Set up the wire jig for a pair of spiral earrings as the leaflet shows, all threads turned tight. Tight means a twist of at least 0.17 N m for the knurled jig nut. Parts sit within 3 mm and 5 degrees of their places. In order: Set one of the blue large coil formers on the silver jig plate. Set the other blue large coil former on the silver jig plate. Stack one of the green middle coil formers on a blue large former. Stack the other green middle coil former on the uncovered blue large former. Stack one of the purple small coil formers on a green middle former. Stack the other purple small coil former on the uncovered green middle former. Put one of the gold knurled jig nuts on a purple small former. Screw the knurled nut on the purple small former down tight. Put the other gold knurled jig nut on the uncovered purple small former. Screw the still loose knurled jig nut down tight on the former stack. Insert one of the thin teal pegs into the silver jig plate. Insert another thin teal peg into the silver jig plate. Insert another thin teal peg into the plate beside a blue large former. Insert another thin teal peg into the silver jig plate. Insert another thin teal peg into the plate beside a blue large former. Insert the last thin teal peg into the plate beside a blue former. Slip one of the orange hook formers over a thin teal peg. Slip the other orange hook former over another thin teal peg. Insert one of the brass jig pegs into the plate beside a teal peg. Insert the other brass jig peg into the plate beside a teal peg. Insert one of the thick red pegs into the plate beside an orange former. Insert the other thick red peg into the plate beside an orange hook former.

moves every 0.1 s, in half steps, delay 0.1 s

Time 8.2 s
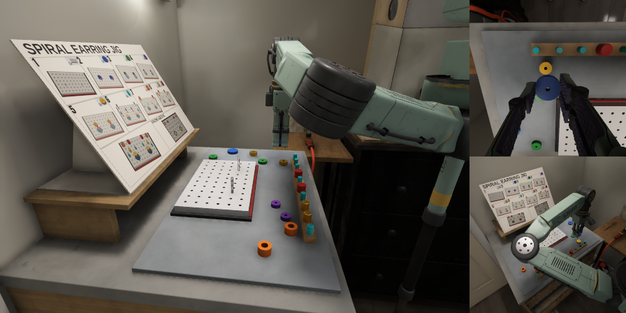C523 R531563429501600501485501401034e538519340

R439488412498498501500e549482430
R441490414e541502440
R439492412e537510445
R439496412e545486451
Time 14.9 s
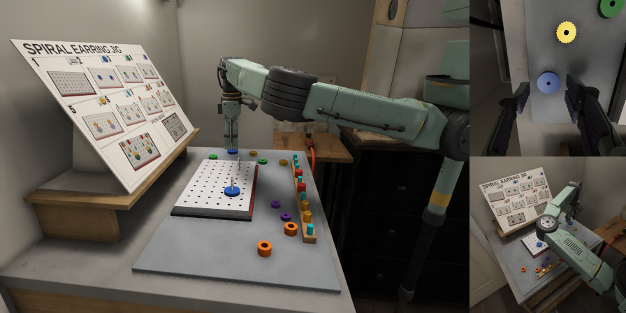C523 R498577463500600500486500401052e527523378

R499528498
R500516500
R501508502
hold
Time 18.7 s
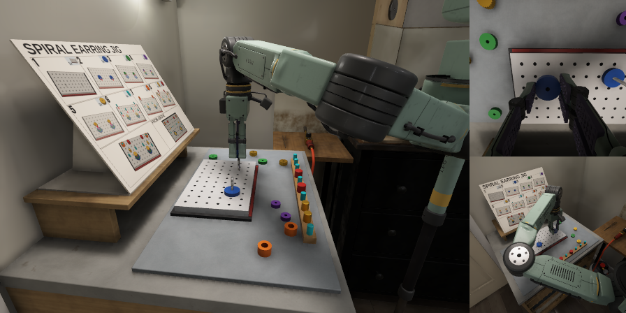C523 R503565414500600500486500401034e542517333

R500508500
R500506500
R500504500
hold
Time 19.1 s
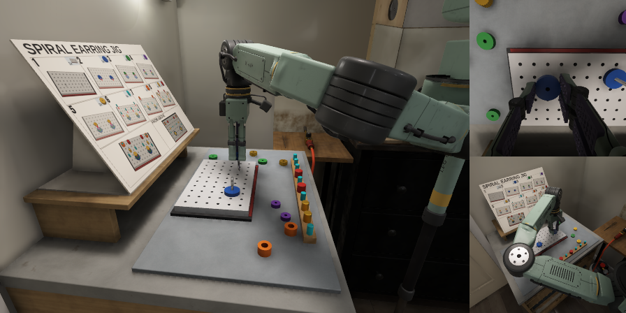C523 R503566414500600500486500401034e542518333

hold
hold
R500516500
R500530500
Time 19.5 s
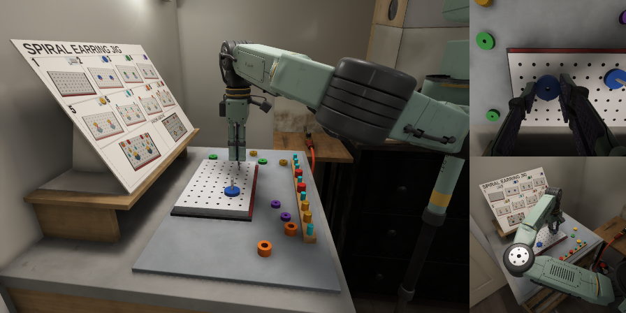C523 R503568414500600500486500401034e542519333

R500538500
R500534500
R500528500
R500518500
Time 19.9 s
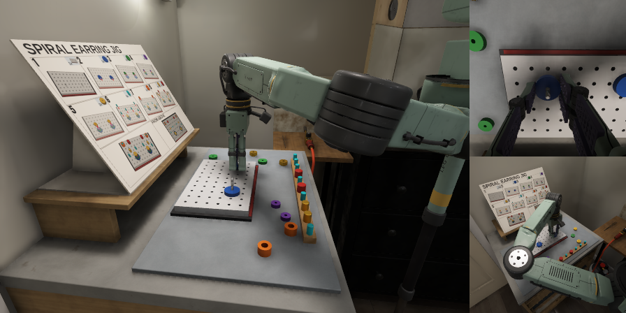C523 R503575414500600500486500401034e541522332

R500510500
R500504500500500500513
hold
hold
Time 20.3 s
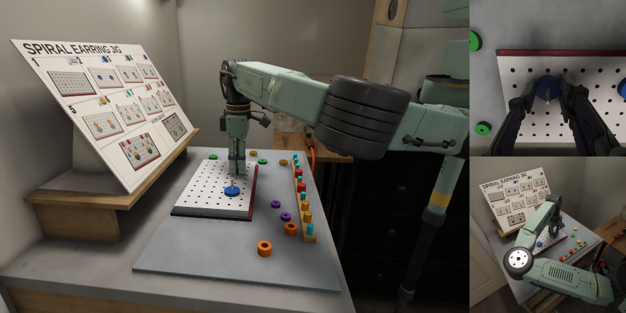C523 R503576414500600500486500401038e541523332

hold
hold
hold
R500498500
R500484500
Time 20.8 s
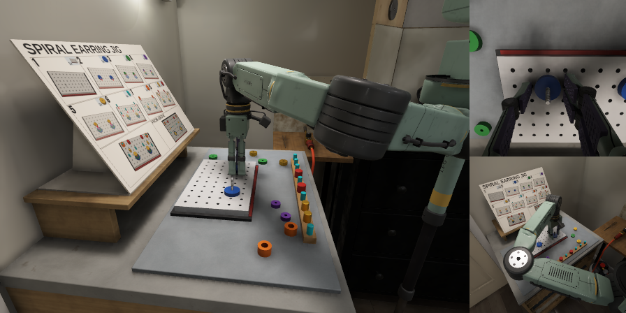C523 R503576414500600500486500401047e541523332

R500466500
R500450500
R497440505500500500497
R483446530
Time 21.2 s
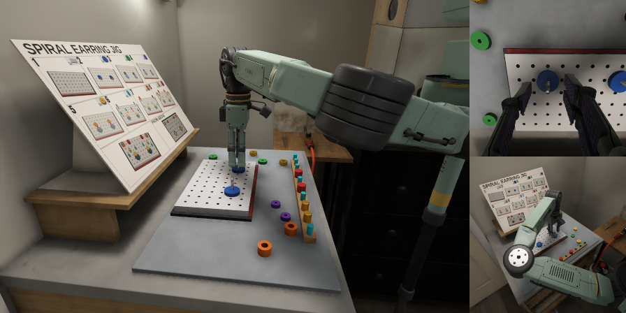C523 R502566414500600500486500401046e542518334

R467460557
R457482576
R452500582
R452512582
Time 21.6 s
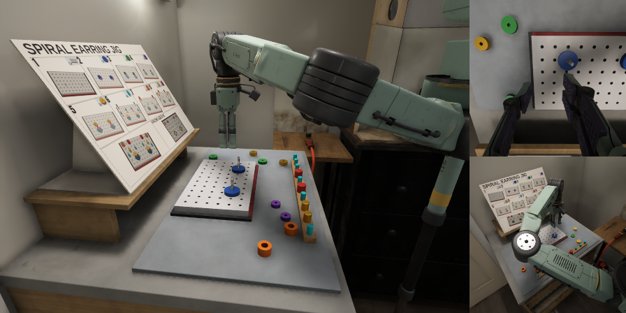C523 R494561429501600500486500401044e535516349

R452522582
R455534577
R459542569
R468546553
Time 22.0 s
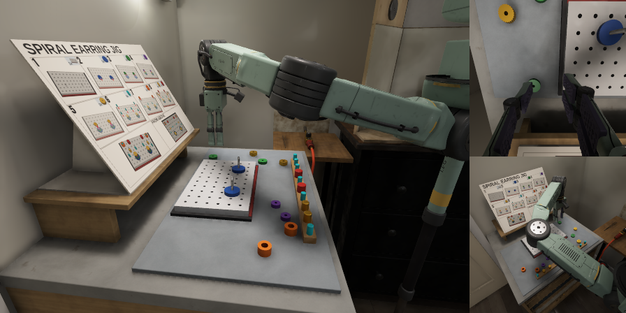C523 R485567445501600500486500401044e529519367

R479546534
R489540517
R494530508
R497516503
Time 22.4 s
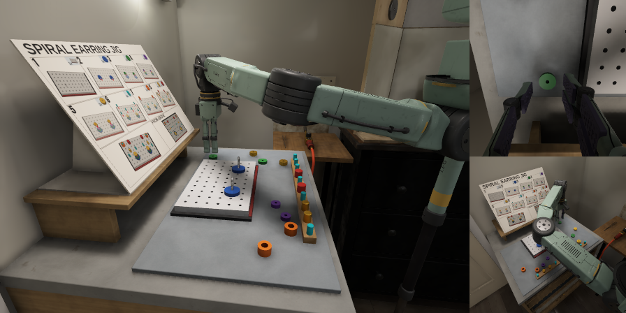C523 R482575450500600500486500401044e527523372

R500504500
hold
R500500500
R500502500
R500516500
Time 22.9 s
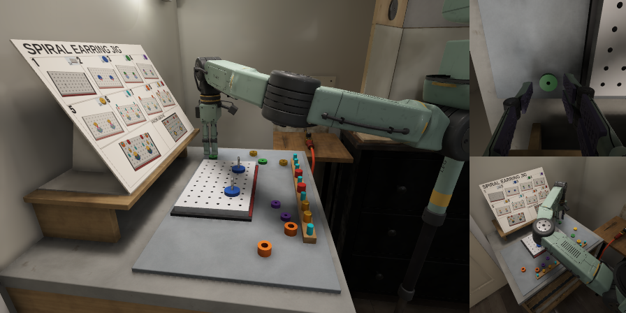C523 R482576450500600500486500401044e527524372

R500528500
R500528500
R502520499
hold
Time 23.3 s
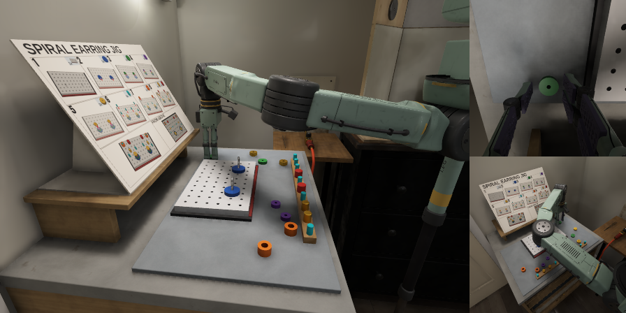C523 R482581450500600500486500401044e527526372

R500502500
R500500500500502500500
R500500500500502500460
R500500500500500500460
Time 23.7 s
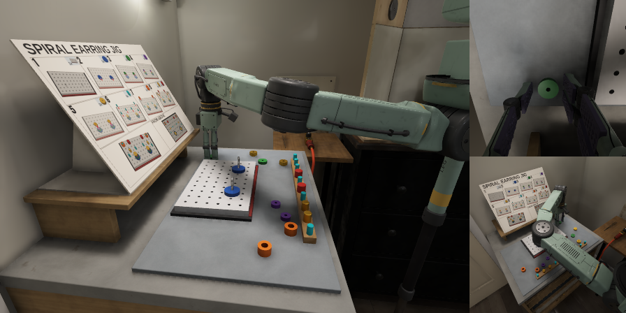C523 R482582450500600500486500401044e526526372

R500500500500500500460
R500500500500500500462
hold
hold
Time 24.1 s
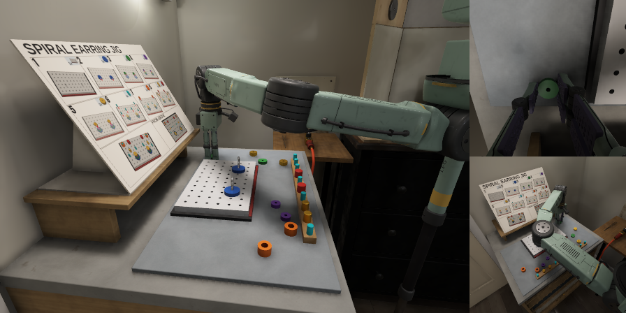C523 R482582450500600500486500401028e527526371

hold
hold
hold
hold
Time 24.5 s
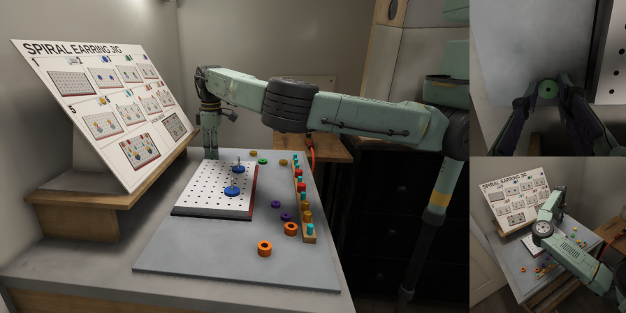C523 R482582450500600500486500401027e527526371

R500490500
R502476499
R503458487
R507444471
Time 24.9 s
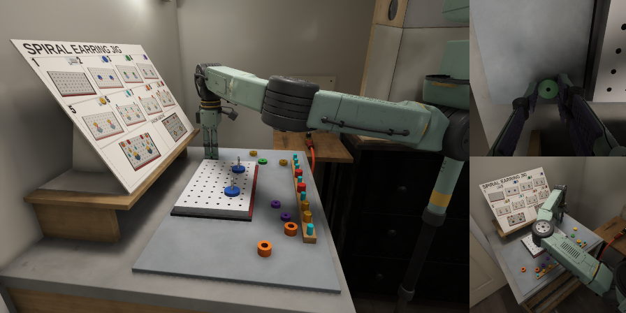C523 R482579450500600500486500401027e527525372

R515442443
R521448420
R524458404
R526470400
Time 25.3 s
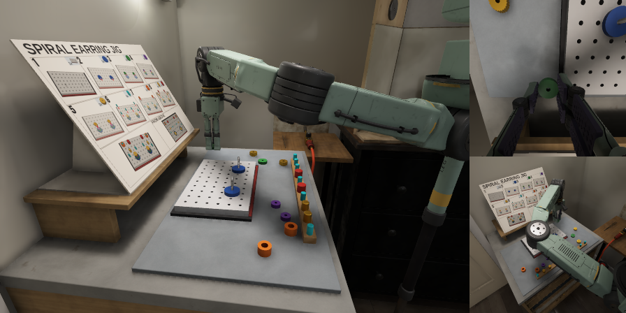C523 R485568439499600500486500401027e530519361

R526478397
R526482394
R528488393
R528492393
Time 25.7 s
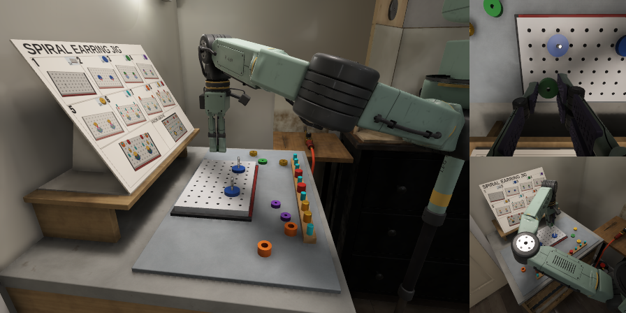C523 R490562417499600500486500401027e538517341

R527496396
R526500400
R520506415
R518510428
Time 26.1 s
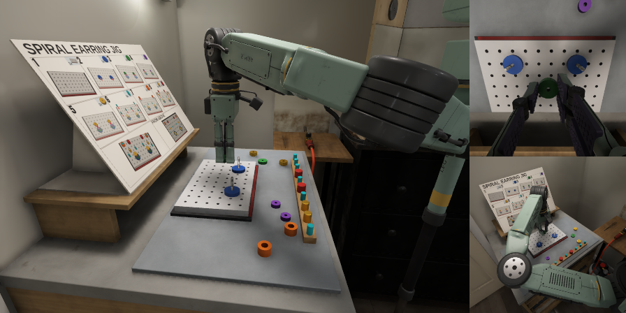C523 R496561393499600500486500401027e552519321

R513512450
R507512471
R503510487
hold
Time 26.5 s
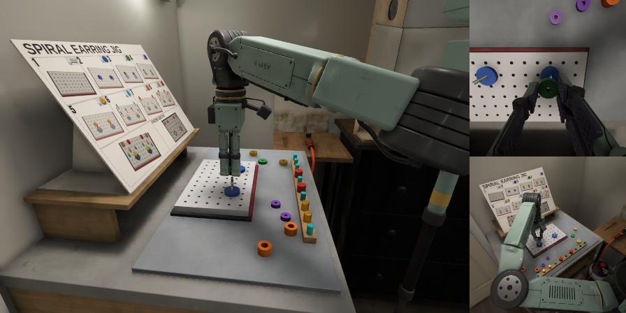C523 R499564383500600500486500401027e556521316

R500500500
hold
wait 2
R500504500
R500508500
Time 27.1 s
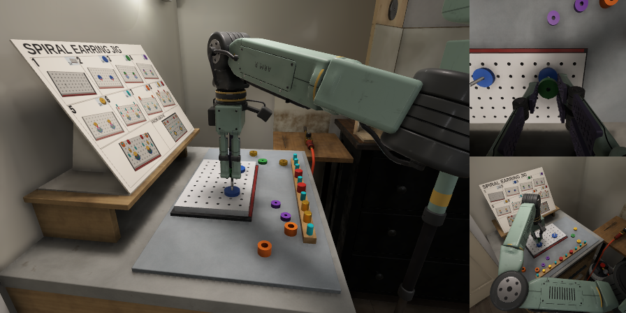C523 R499564383500600500486500401027e556521316

R500508500
R500508500
R500508500
R500508500
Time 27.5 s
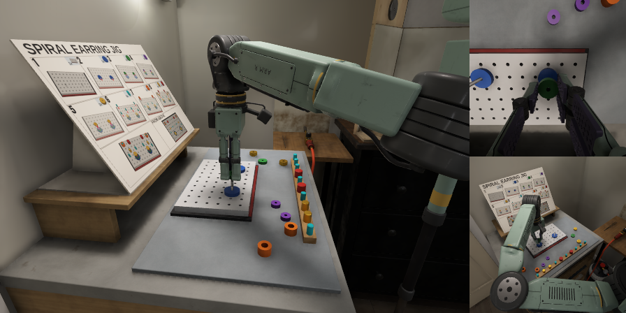C523 R499565383500600500486500401027e556521315

hold
hold
hold
R500510500
R500522500
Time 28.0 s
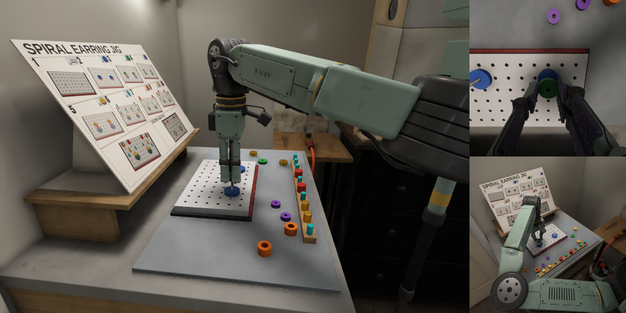C523 R499567383500600500486500401027e556522315

R500528500
R500524500
R500522500
R500516500
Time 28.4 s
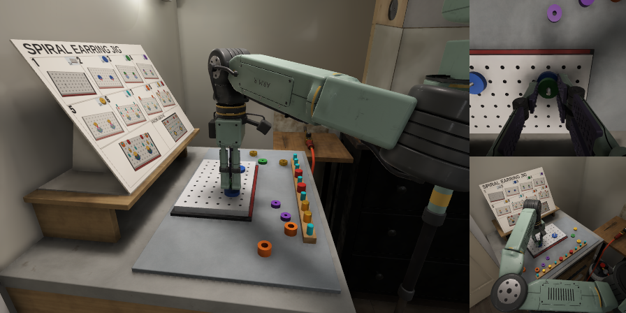C523 R499572383500600500486500401027e556525314

R500510500
R500504500500500500512
hold
hold
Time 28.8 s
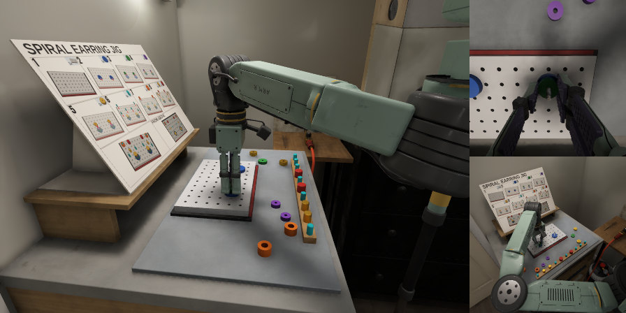C523 R499574383500600500486500401029e556526314

hold
R500498500
R500484500
R500466500
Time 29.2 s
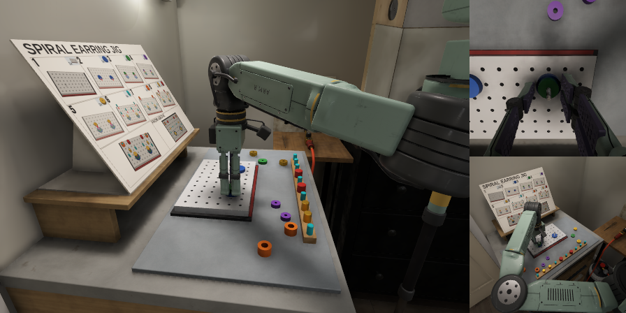C523 R499574383500600500486500401039e556525314

R500450500
R502440506500498500505e502462512
R517452538500490500500
R532472575500482500500
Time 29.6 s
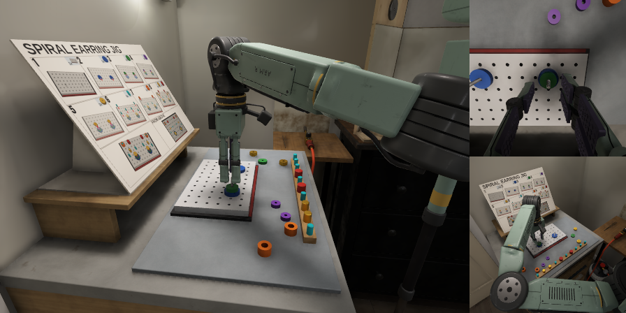C523 R499564383500600500486500401041e556520316

R539488596500478500500
R540496600500474500500
R541504601500472500500
R542508600502472499500
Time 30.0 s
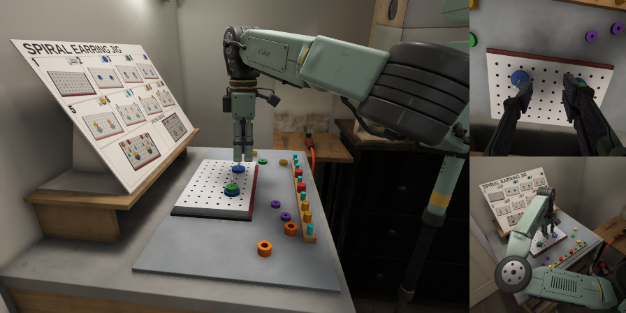C523 R508560404500600500505500400044e549512327

R541514599502472499500
R541520599502472499500
R540528594500472500500e456512563
R535536585500472500500e456524560
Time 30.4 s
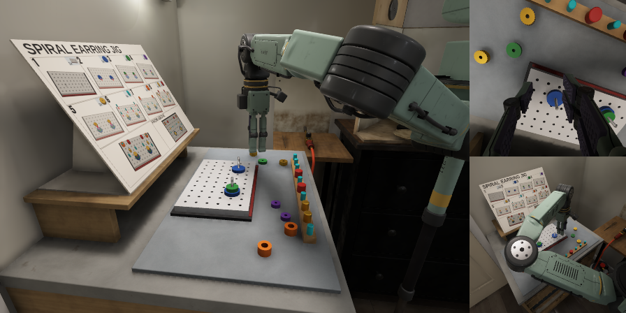C523 R517564426500600500525499403044e540511341

R527544569503472500500
R520546549503474500500
R512540527500480500500
R505532512500486500500
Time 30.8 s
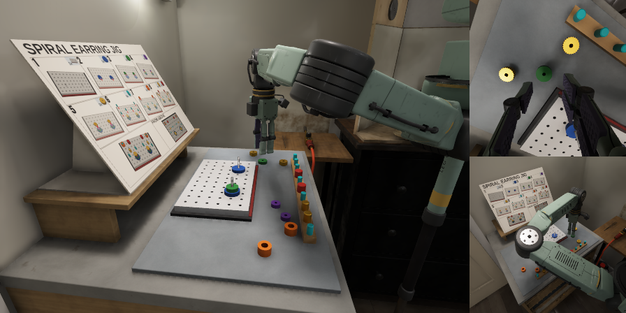C523 R522573439500600500544500410044e535513350

R500516503
R500504500
hold
hold
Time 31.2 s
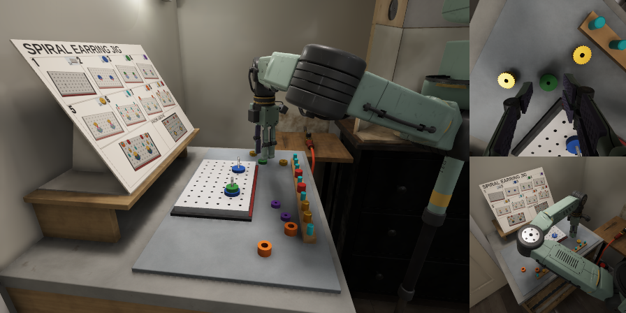C523 R522576440500600500548500412044e535514350

R500516500
R502530499
R502528499
R500518500
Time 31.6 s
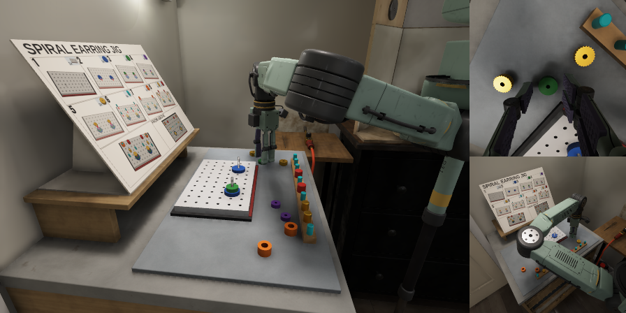C523 R523580440500600500547500412044e534516350

hold
hold
R500500500500500500460
R500500500500500500460
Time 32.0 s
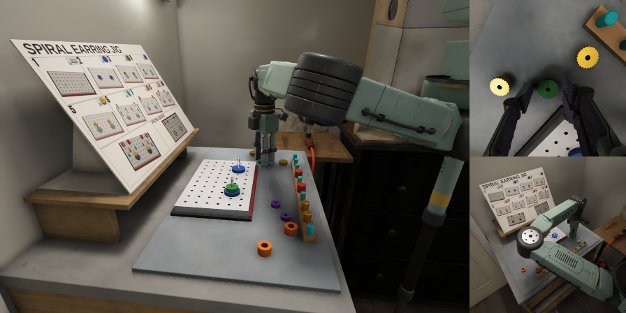C523 R523582440500600500548500412044e534517350

R500500500500500500460
R500500500500500500462
hold
hold
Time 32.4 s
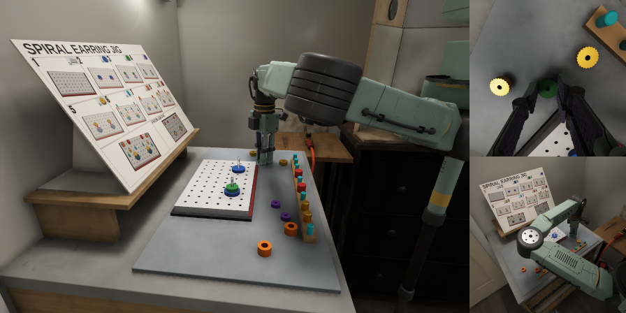C523 R523582440500600500547500412027e534517350

hold
hold
hold
hold
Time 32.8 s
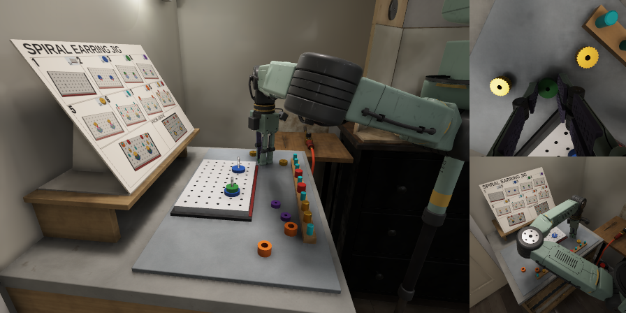C523 R523582440500600500548500412027e534517350

R500490500
R499478498
R496462495500510500500
R491450489500522500500
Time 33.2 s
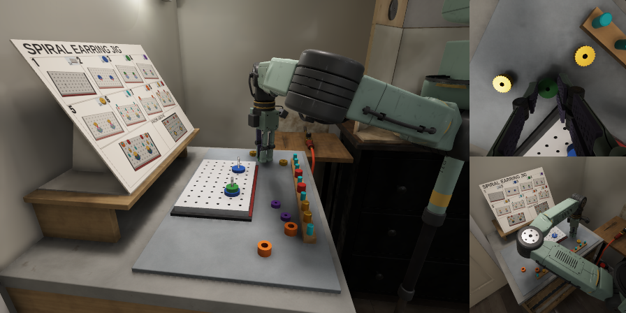C523 R522577439500600500545500411027e535515350

R480442473500528500500
R468442456500532500500
R458452444500532500500
R453464438500532500500
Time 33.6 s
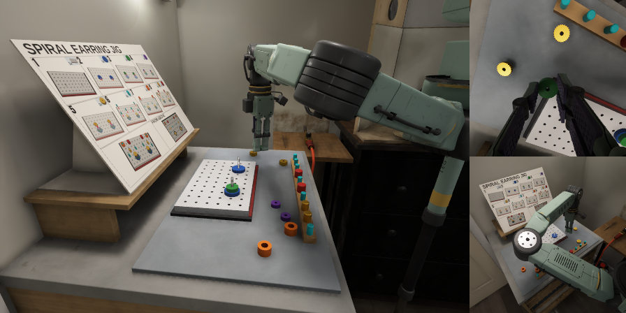C523 R516565431500600501524501403027e538513343

R452478436500532500500
R453488438498534501500
R461496447498534501500
R468504459497532500500
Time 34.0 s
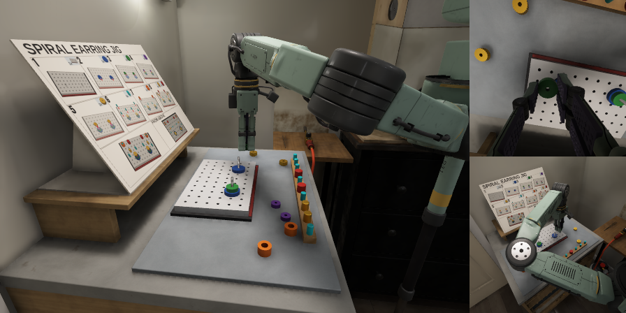C523 R506562418500600501499501400027e541517336

R478510471500524500500
R487512485500516500500
R495508494
hold
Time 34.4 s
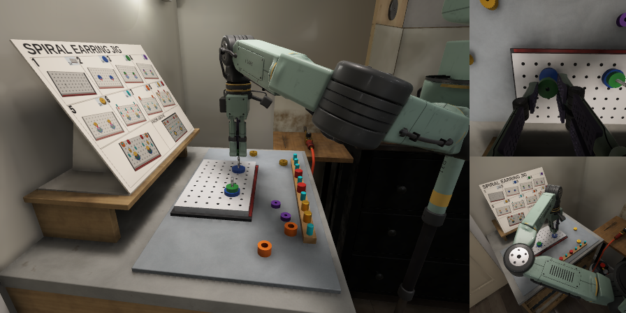C523 R503564414500600500486500401027e541519334

hold
hold
R499504498500502500500
R499506498
R499508498500500500500
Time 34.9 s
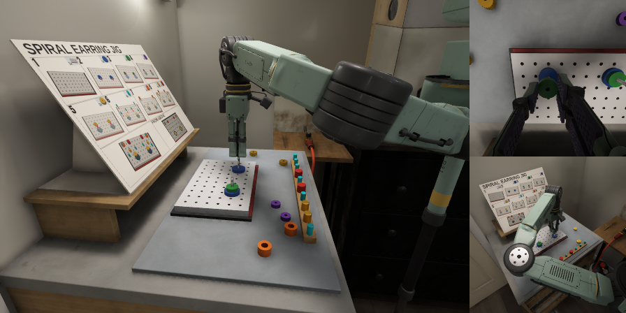C523 R503565414500600500485500401027e541520334

R500508500
R500508500
R500506500
R500504500
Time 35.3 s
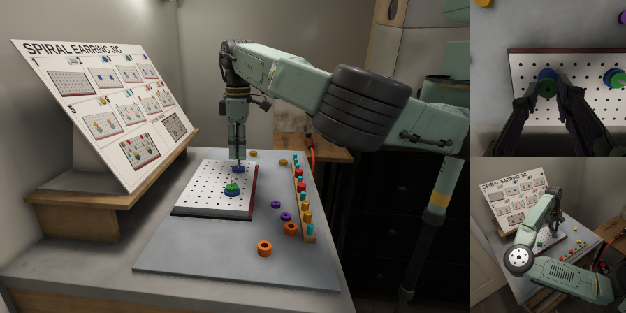C523 R503566414500600500486500401027e541521333

hold
hold
R500510500
R500522500
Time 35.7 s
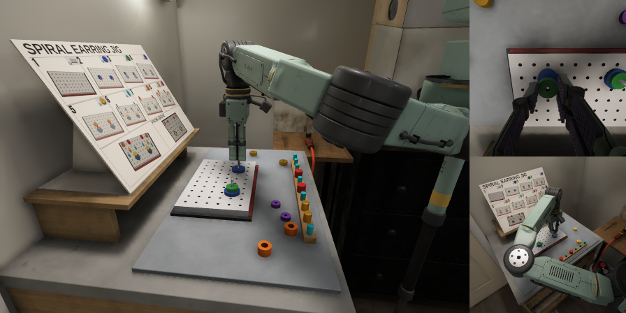C523 R503567414500600500486500401027e541521333

R500528500
R500526500
R500520500
R500516500
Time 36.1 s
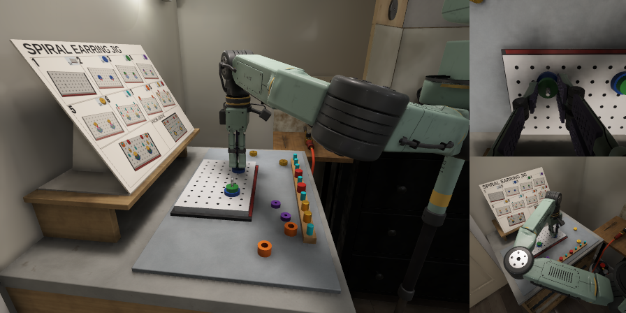C523 R503572414500600500486500401027e541523333

R500510500
R500506500500500500512
hold
hold
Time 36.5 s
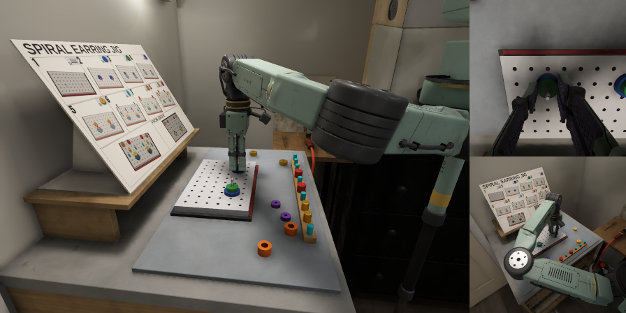C523 R503574414500600500486500401031e541524332

hold
R500496500
R500484500
R500468500
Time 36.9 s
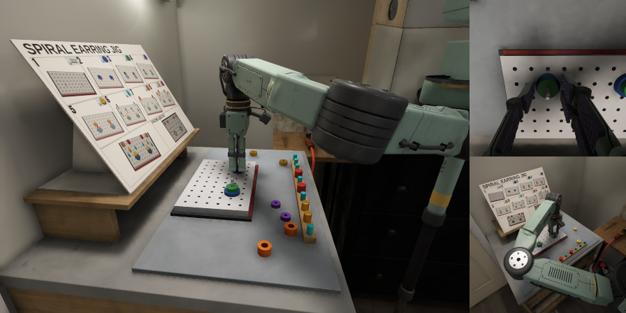C523 R503573414500600500486500401039e541524333

R500450500
R503440495500500500497
R520454468500498500500
R537474435
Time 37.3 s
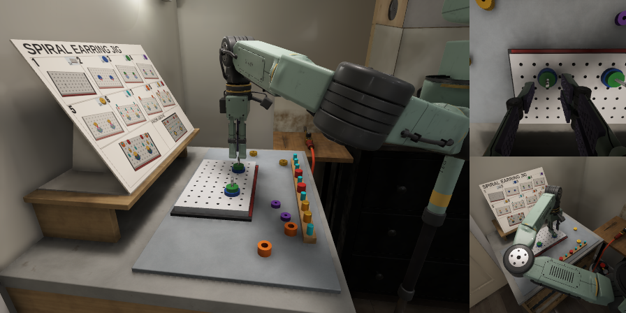C523 R503563413500600500486500401037e542520333

R547490419500496500500
R548502418e564502428
R548512418499496498500e580480430
R548520418499496498500e584484435
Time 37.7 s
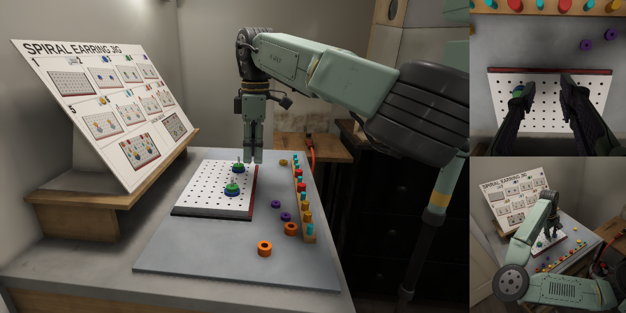C523 R514562394499600500489500401036e558518316

R547532422499496498500
R538540437502496499500
R528548453500496497500
R518546469499496498500
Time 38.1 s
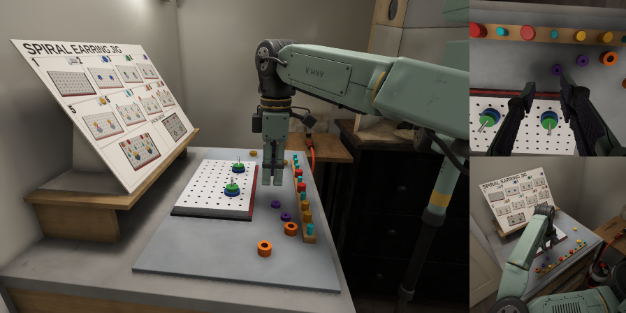C523 R523570379500600501492501400036e572522304

R509540482
R505528493500498500500
R502514499500498500500
hold
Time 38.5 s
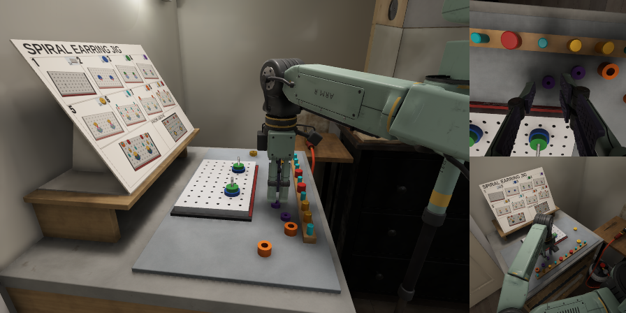C523 R524576377500600501493501400036e574525302

hold
R500516500
R499530498
R500528500
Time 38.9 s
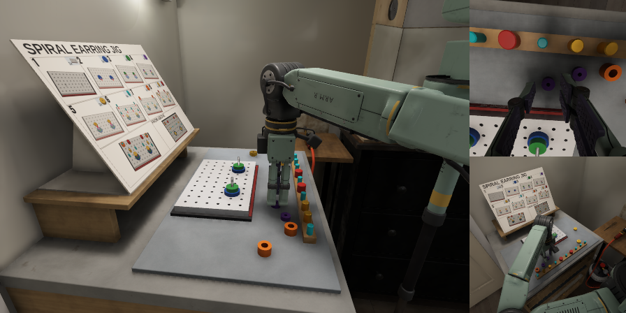C523 R524579377500600500494500400036e574527302

R500516500
R500508500
hold
hold
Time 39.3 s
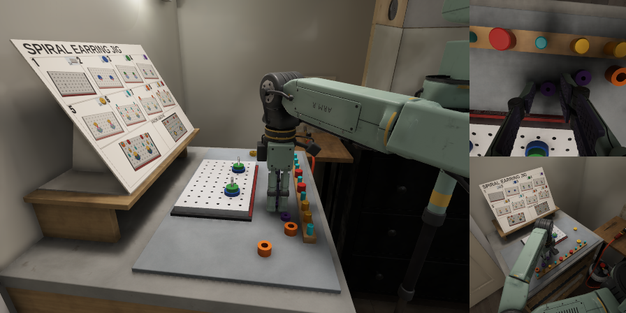C523 R524582377500600500494500400036e574528302

R500498500500500500464
hold
hold
hold
hold
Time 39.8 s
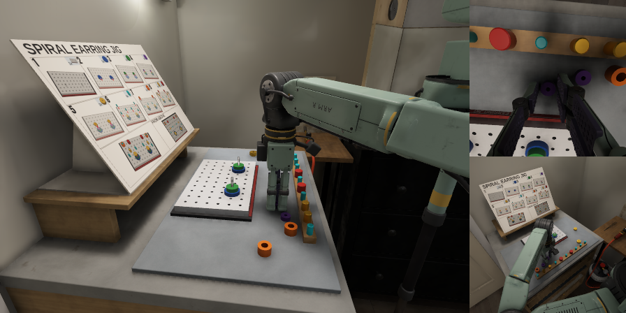C523 R524582377500600500494500400023e574528302

hold
hold
hold
hold
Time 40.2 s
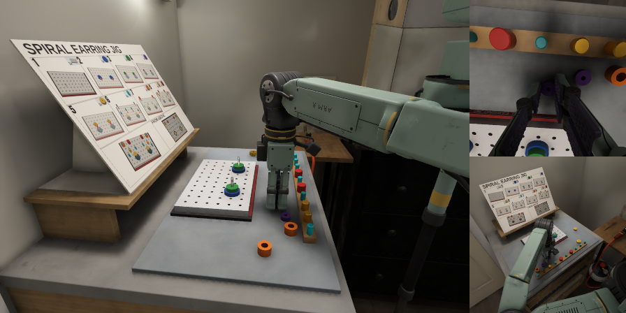C523 R524582377500600500494500400019e574528302

hold
R500490500
R498478501
R495460509
